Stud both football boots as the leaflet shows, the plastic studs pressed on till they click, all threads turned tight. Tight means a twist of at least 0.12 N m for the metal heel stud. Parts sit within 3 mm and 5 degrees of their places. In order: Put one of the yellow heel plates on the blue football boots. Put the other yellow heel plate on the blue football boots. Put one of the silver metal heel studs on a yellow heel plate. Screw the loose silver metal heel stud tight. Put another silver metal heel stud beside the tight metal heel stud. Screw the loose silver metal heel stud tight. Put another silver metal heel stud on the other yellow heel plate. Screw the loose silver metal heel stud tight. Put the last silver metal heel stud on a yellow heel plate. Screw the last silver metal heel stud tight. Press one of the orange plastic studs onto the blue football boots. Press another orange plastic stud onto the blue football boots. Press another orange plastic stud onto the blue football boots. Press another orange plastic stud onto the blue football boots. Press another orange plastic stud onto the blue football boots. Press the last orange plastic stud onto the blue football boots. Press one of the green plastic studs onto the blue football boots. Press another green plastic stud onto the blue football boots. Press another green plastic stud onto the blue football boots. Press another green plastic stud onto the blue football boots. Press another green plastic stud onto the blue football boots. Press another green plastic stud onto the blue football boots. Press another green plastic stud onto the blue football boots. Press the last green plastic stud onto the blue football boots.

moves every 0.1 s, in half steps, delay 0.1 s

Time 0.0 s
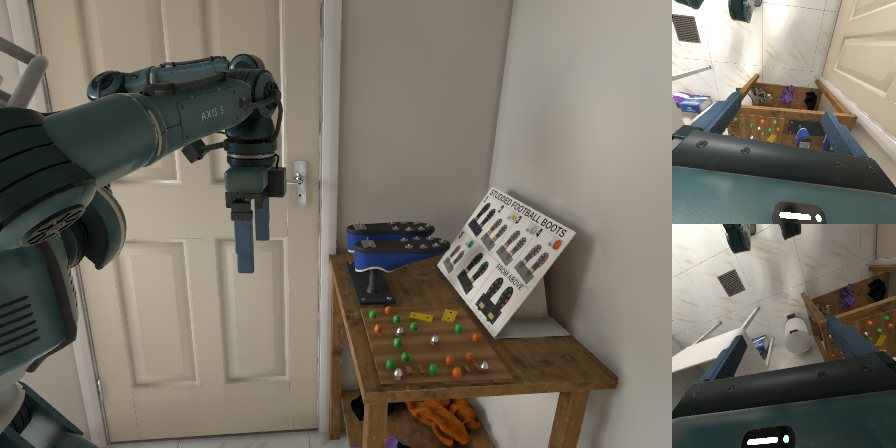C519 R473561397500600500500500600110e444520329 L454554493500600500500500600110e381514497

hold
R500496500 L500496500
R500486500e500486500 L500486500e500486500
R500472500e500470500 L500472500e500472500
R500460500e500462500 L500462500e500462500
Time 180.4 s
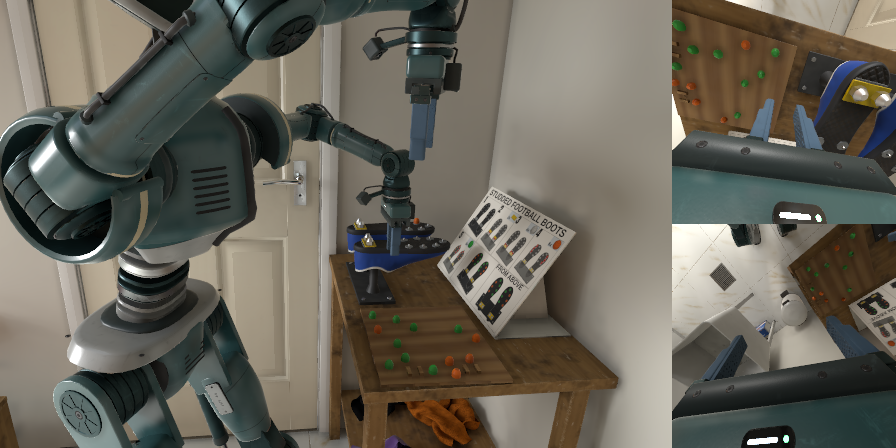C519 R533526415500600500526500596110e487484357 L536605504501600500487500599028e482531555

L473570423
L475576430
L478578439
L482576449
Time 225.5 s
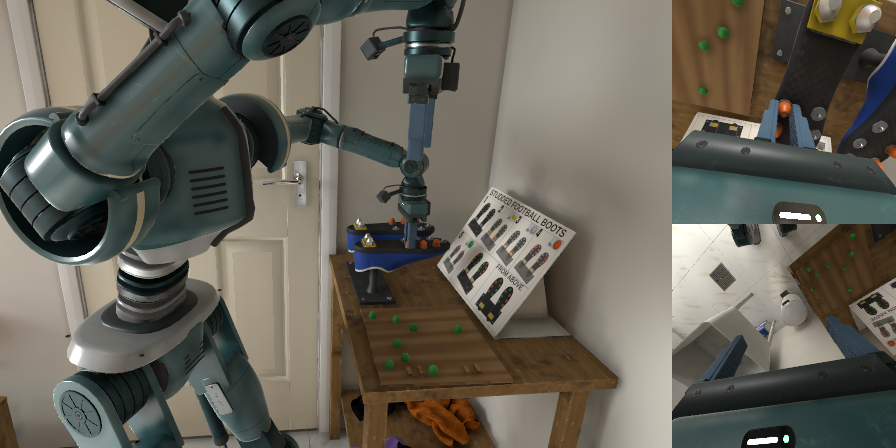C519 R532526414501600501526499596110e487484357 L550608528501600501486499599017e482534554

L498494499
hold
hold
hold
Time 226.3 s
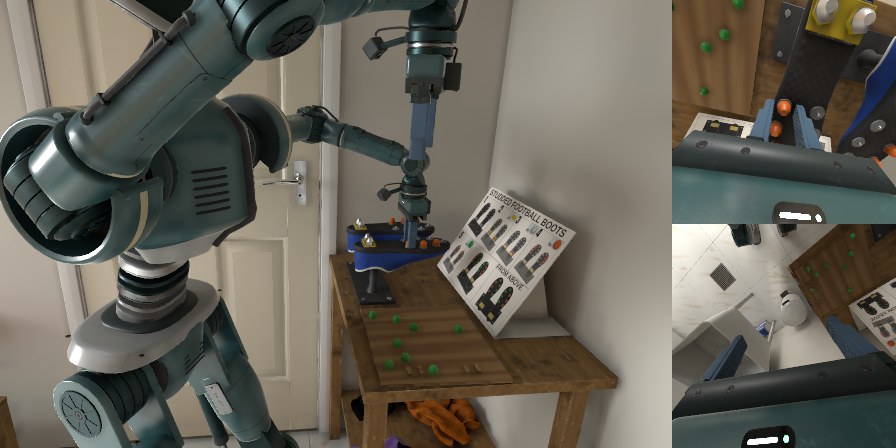C519 R533526415500600500526500596110e486484357 L550607528500600500486500599028e482533554

L502498501
L501482498
L498464493
L490456470
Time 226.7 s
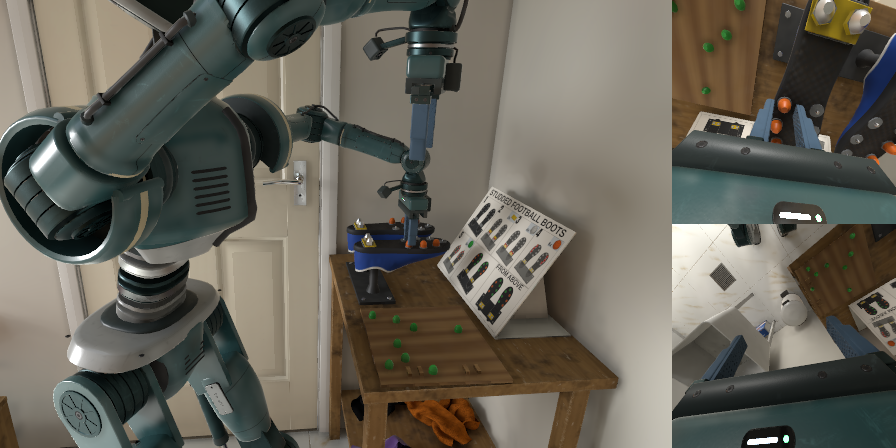C519 R533526415500600500526500596110e486484357 L550604528500600500486500599028e482532554

L482462440
L476492420
L472524412
L474552419
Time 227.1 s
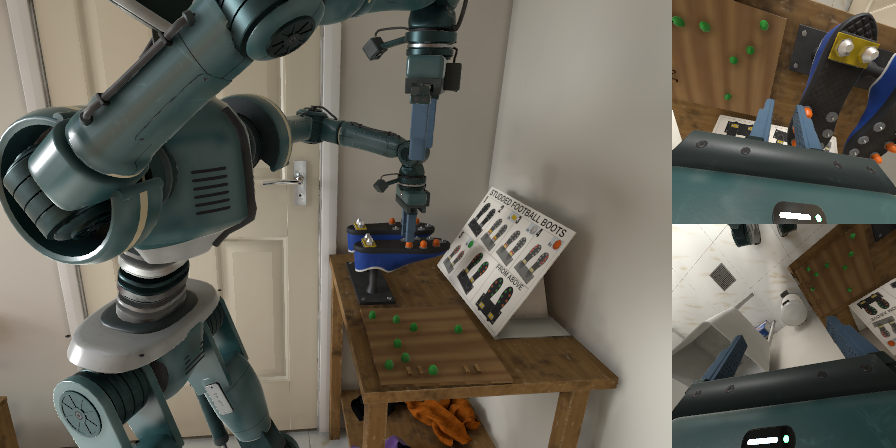C519 R533526415500600500526500596110e486484357 L546600514500600500486500599028e483533554

L478568427e521564485
L481582438
L486586448
L486590456
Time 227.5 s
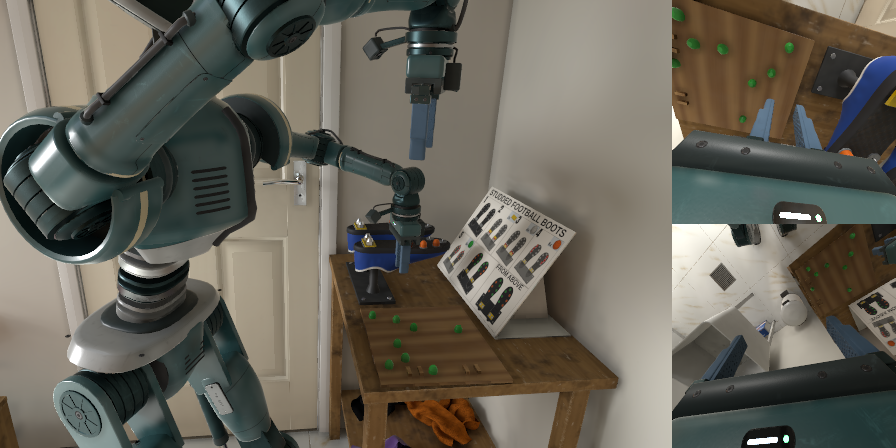C519 R533526415500600500526500596110e486484357 L541615499500600501486499599028e487547551

L491584468
L494568479
L497550489
L499526498
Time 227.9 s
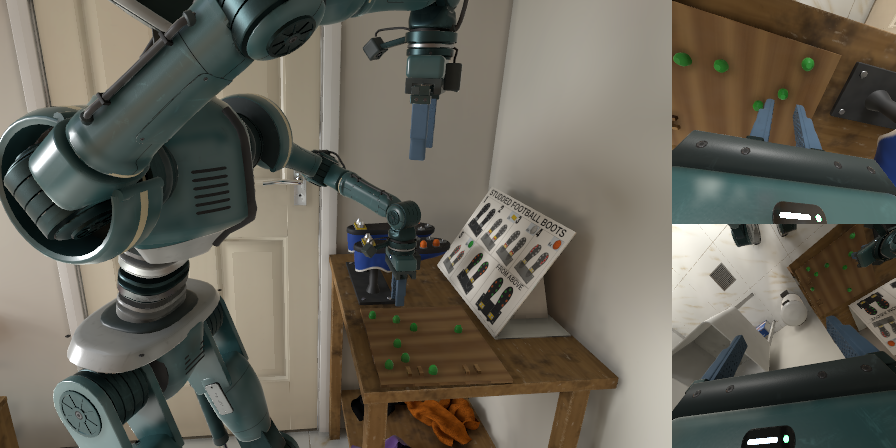C519 R533526415500600500526500596110e486484357 L540631492500600500486500599028e489560546

L498508499
L500500500
hold
hold
hold
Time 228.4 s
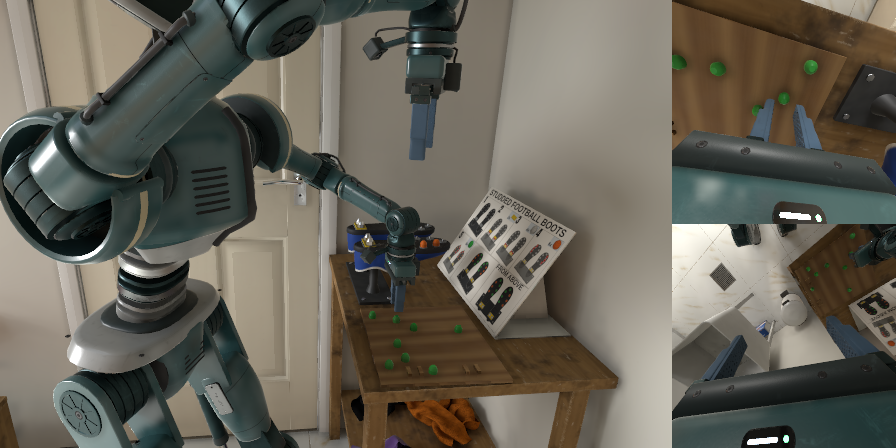C519 R533526415500600500526500596110e487484357 L539634492500600500486500599028e489562545

hold
L501498502
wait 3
L500516500
L502532501
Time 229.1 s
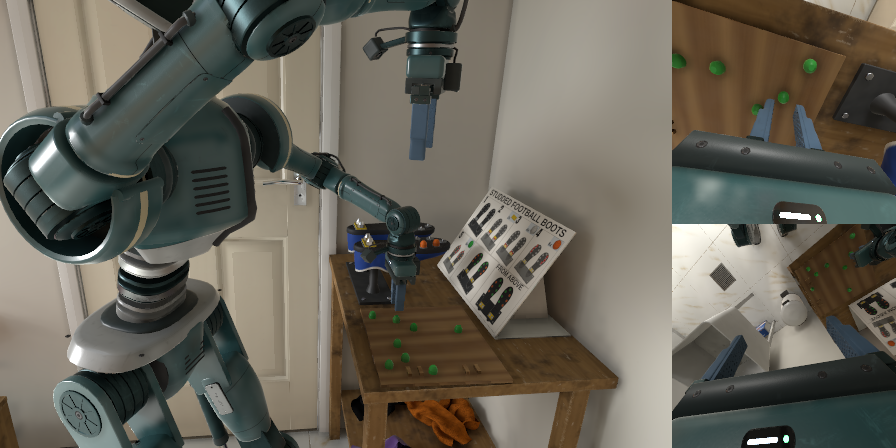C519 R533526415500600500526500596110e487484357 L540634492500600500486500599028e489562545

L502538501
L500534500
L500524500
L500514500
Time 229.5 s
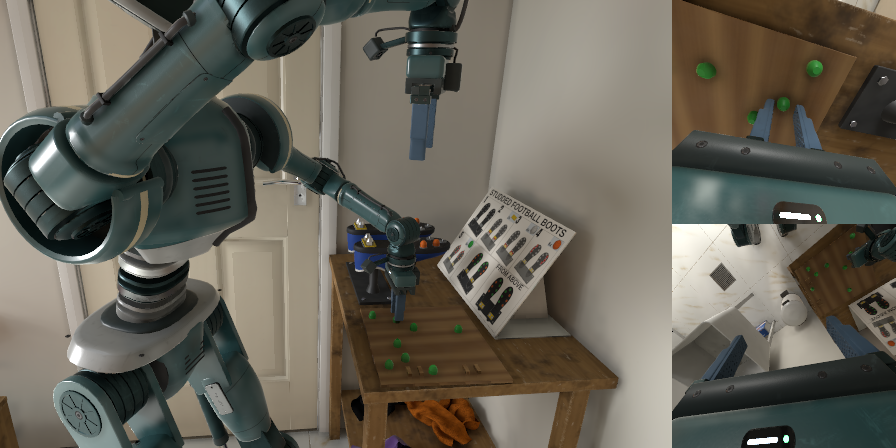C519 R533526415500600500526500596110e487484357 L540641492500600500486500599028e489565544

L500506500
hold
L500500500500500500472
hold
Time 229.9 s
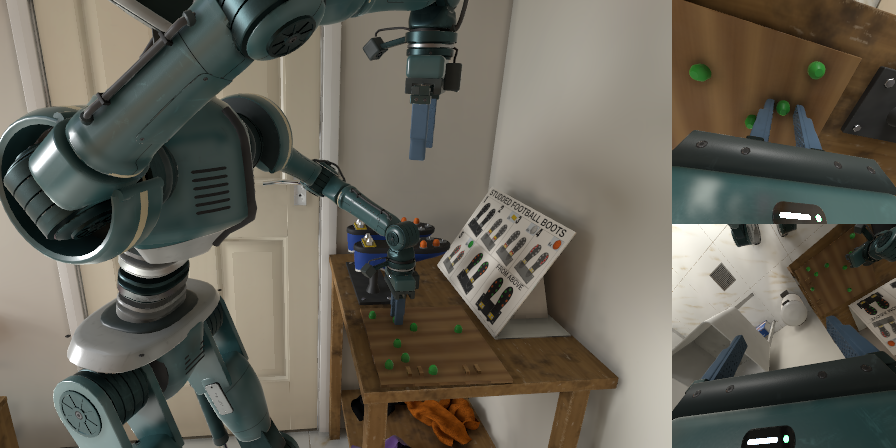C519 R533526415500600500526500596110e487484357 L540643492500600500487500599028e489566543

hold
hold
hold
hold
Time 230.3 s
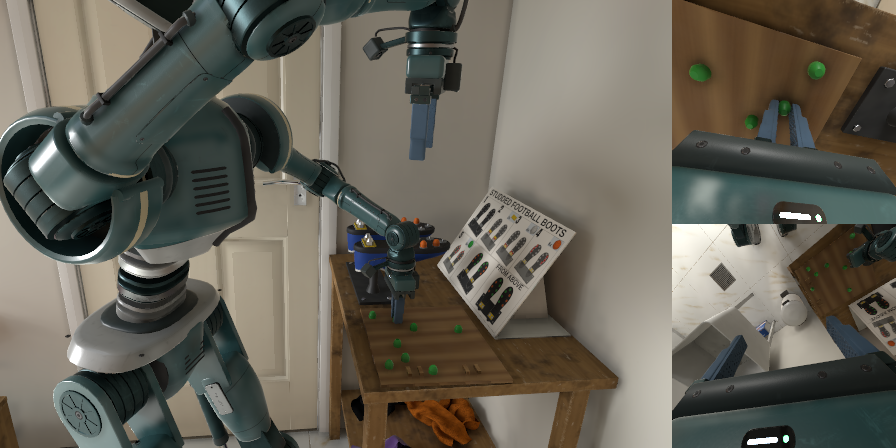C519 R533526415500600500526500596110e487484357 L540643492500600500487500599016e489566543

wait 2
L500480500
L499456502
L502430507
L506412514
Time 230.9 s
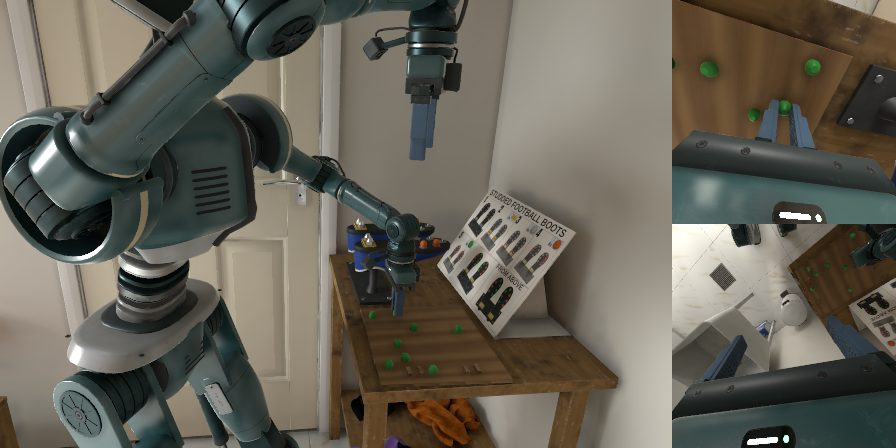C519 R533526415500600500526500596110e486484357 L540638492500600500487500599016e489564544

L511404526
L513404539
L520410552
L524416561
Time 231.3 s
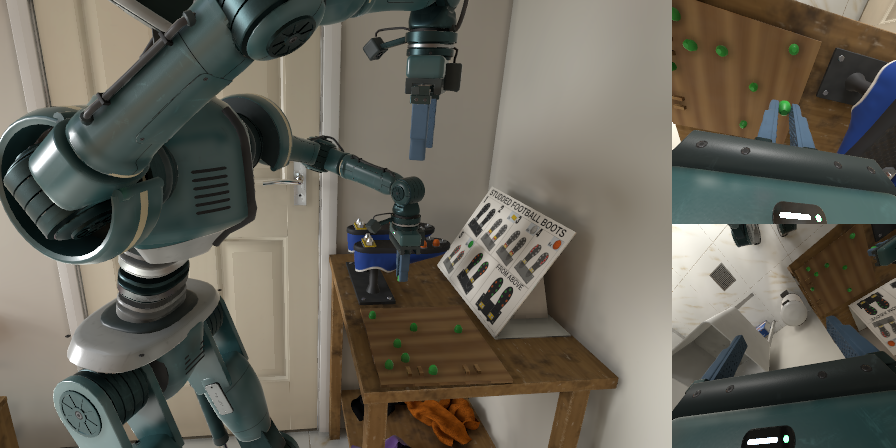C519 R533526415500600500526500596110e487484357 L543615500500600500486500599016e488551550

L529426571
L532438581
L536450588
L537458594
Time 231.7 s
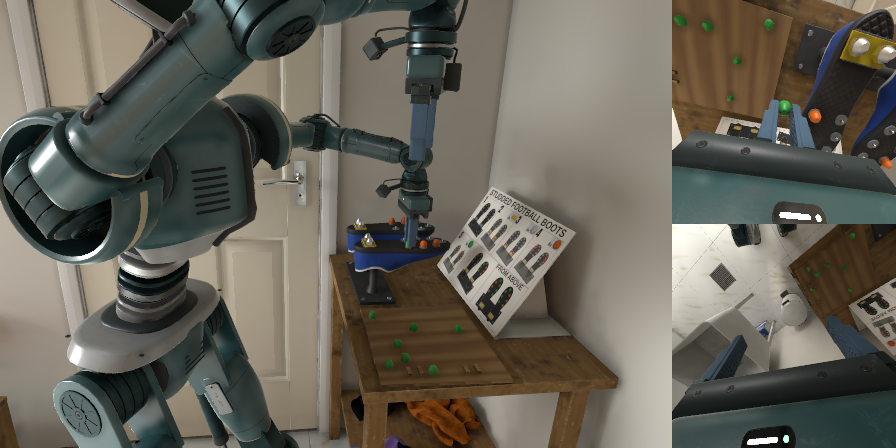C519 R533526415500600500526500596110e487484357 L549600516500600500486500599016e485538553

L538468597
L539478599501500498500
L541486600
L543492602
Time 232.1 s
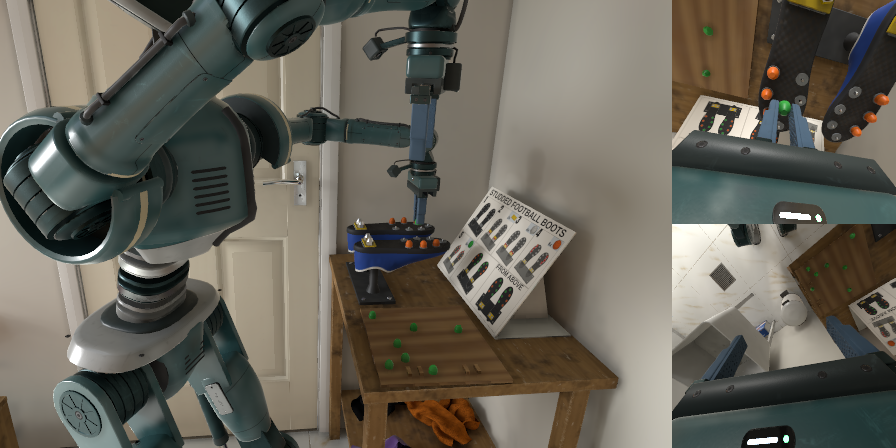C519 R533526415500600500526499596110e486484357 L557593538500600499486501599016e483534554

L541502602
L541510602502500499500
L537518594
L533524585
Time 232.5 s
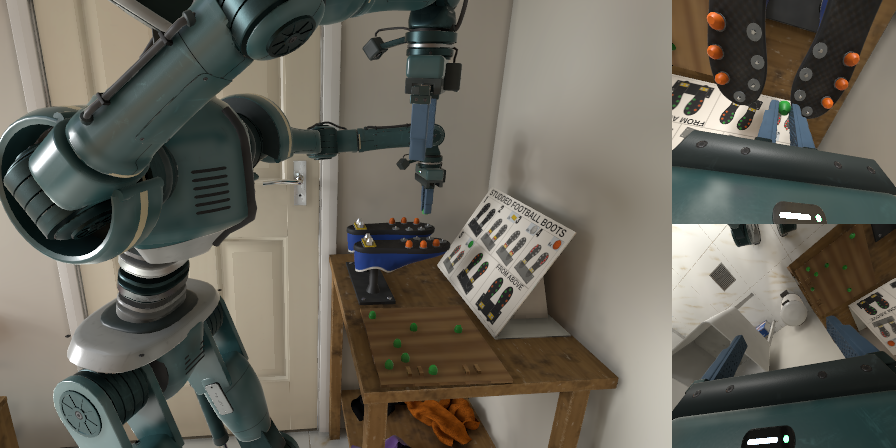C519 R533526415500600500526500596110e486484357 L565593558500600499486501599016e490544550

L525526562
L518524539
L509516519
L505506506
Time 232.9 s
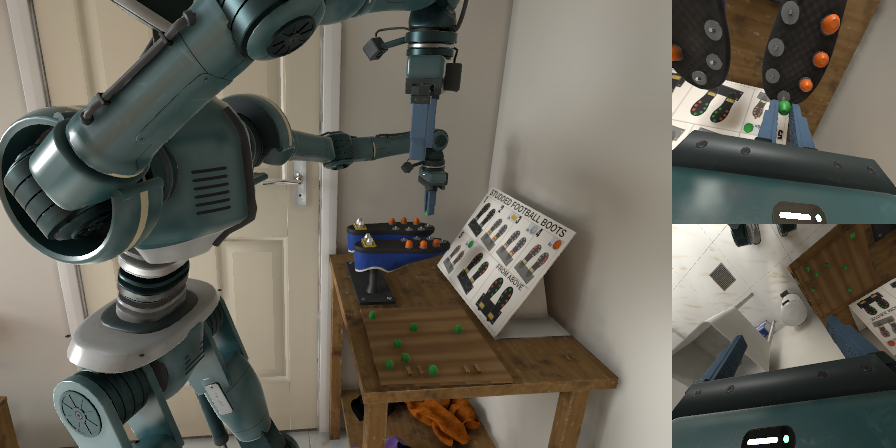C519 R533526415500600500526500596110e486484357 L570599572500600499487501599016e500548543

hold
hold
hold
hold
L501512496
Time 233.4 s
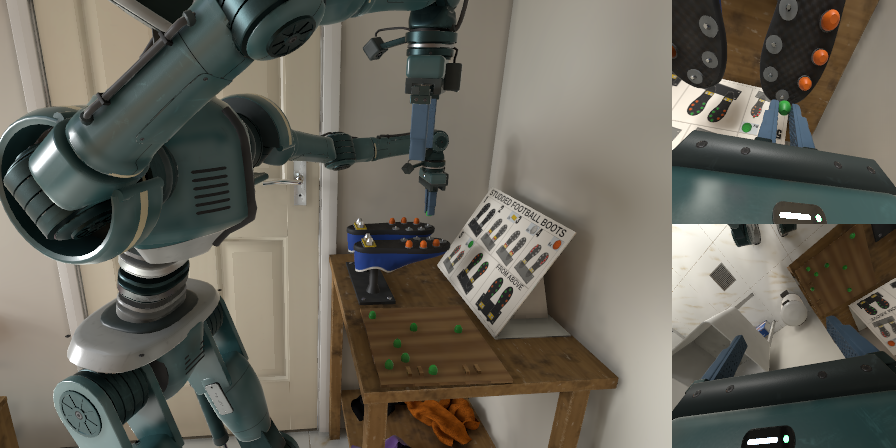C519 R533526415500600500526500596110e487484357 L570599572500600500487500599016e501548543

L500522494
L501526496
L500524500
L500520500
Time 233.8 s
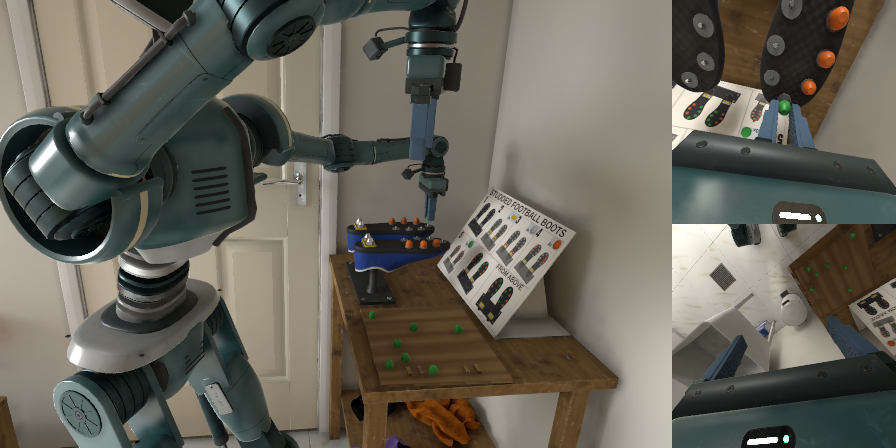C519 R533526415500600500526500596110e486484357 L571604572500600500487500599016e501550543

L500516500
L500516500
L500520500
L500526500
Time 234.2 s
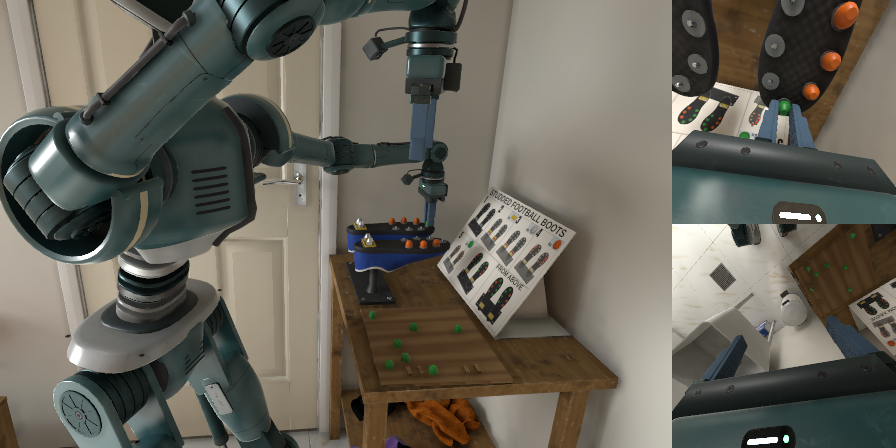C519 R533526415500600500526500596110e486484357 L571607572500600500487500599016e501551542

L500538500
L500540500
hold
hold
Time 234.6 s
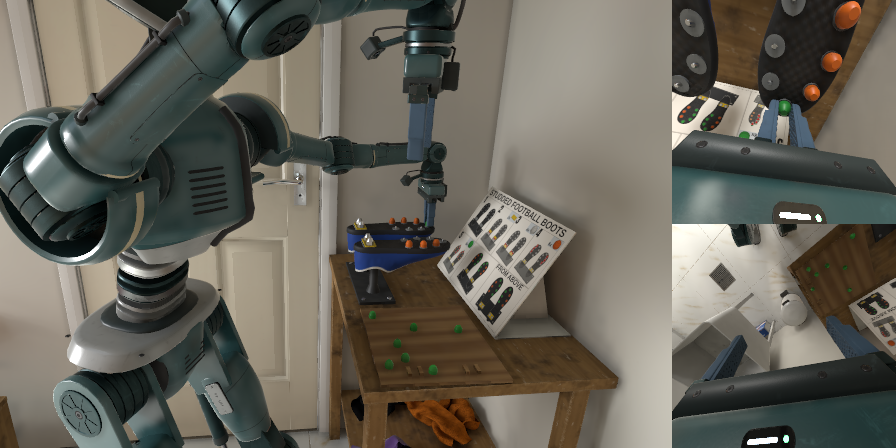C519 R532526414501600501526499596110e487484357 L570607571502600500486500599016e501551542

L500514500
L500494500
L500490500
hold
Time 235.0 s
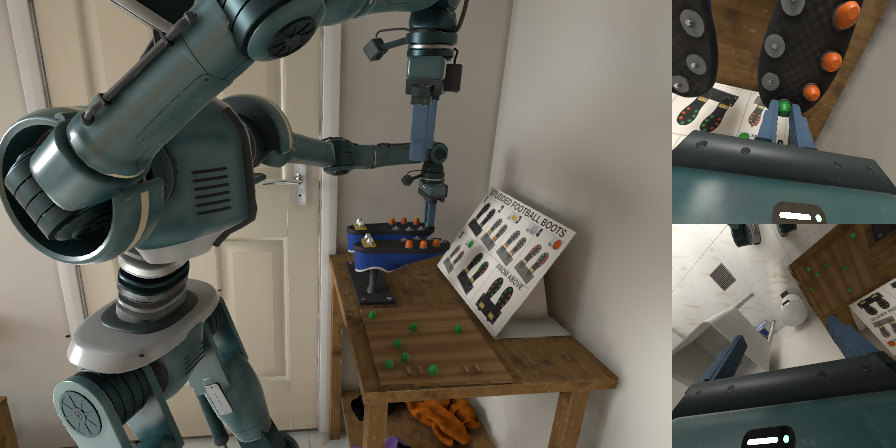C519 R533526415500600500526500596110e487484357 L571607572500600500487500599016e501551542

hold
hold
L500490500500500500512
hold
hold
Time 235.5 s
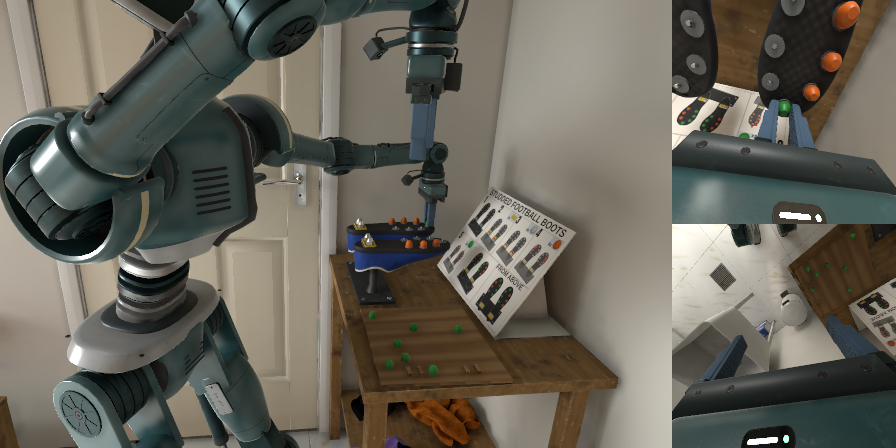C519 R533526415500600500526500596110e486484357 L570607572500600499487500599016e501551542

hold
L500500500
L500482500
L495462494
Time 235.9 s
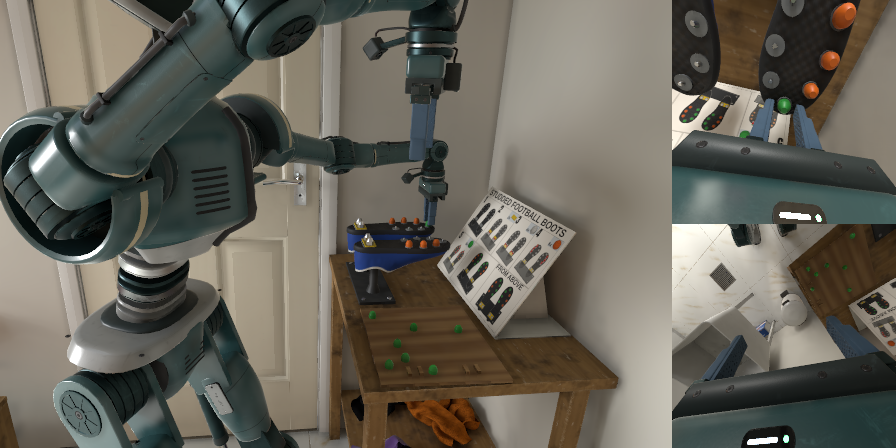C519 R533526415500600500526500596110e487484357 L571606571500600500487500599028e501551542

L480462469e459478534
L465472442e434470547
L451480421e425454549
L444486406
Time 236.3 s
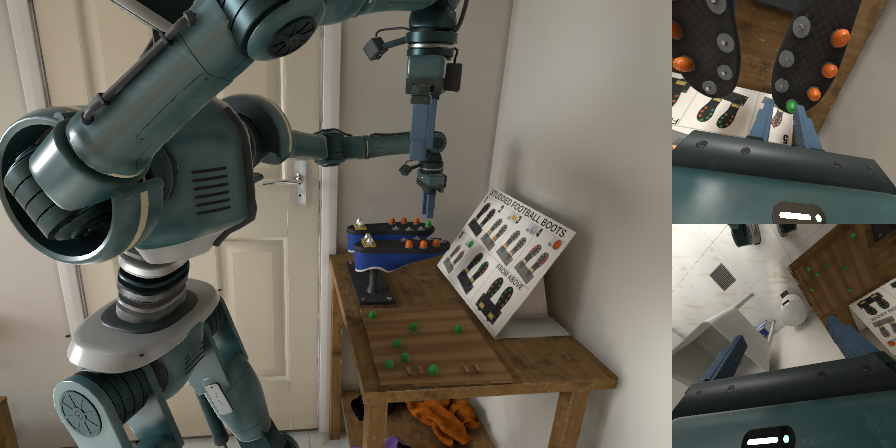C519 R533526415500600500526500596110e487484357 L567598565500600500486500599028e493546548

L442492399
L440494399
L440496401498500501500
L439500403
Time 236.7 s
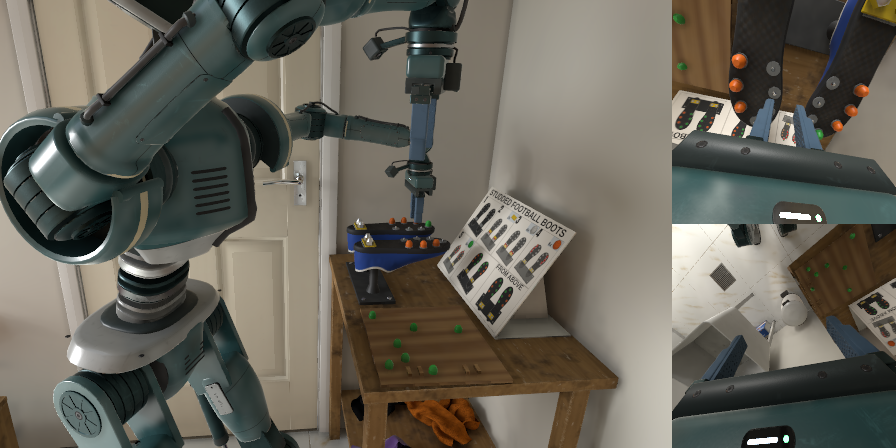C519 R533526415500600500526500596110e486484357 L555596545501600501487499599028e481528555

L439504405498500501500
L441506405
L443514406
L443524406
